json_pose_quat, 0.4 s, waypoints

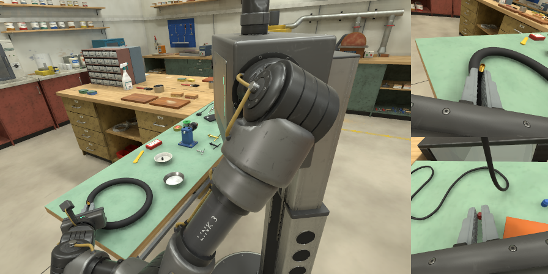R -106 -908 27, -16 -82 -55, -98 19 0, 9. L 587 -26 37, 30 -92 -26, -95 -31 0, 9. Base. Camera 207 549 568, -4 -89 -46, -100 8 -5
{"right": {"position": [-0.106, -0.908, 0.027], "rotation": [0.368, 0.560, -0.677, 0.303], "gripper": 0.009}, "left": {"position": [0.587, -0.026, 0.037], "rotation": [0.359, 0.643, -0.466, 0.491], "gripper": 0.009}, "base": [0.000, 0.000, 0.000]}

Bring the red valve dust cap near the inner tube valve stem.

{"right": {"position": [-0.073, -0.804, 0.077], "rotation": [0.306, 0.592, -0.701, 0.253], "gripper": 0.000}, "left": {"position": [0.587, -0.025, 0.038], "rotation": [0.359, 0.643, -0.465, 0.491], "gripper": 0.000}}
